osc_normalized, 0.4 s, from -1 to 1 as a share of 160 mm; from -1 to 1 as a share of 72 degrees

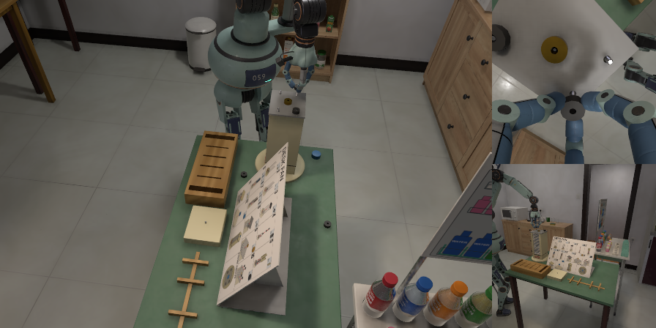R 449 -60 333, 0 -1 -100, -93 38 0, 18, tips 0 -18 146, 15 8 146, -14 9 146. Base. Camera 1316 -690 1041, -62 32 -72, 44 90 3

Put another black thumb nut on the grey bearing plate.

[0.001, -0.001, -0.067, -0.002, -0.003, 0.000, 0.95, 0.000, 0.000, 0.000, 0.000, 0.000, 0.000, 0.000, 0.000, 0.000, 0.000, 0.000, 0.000]
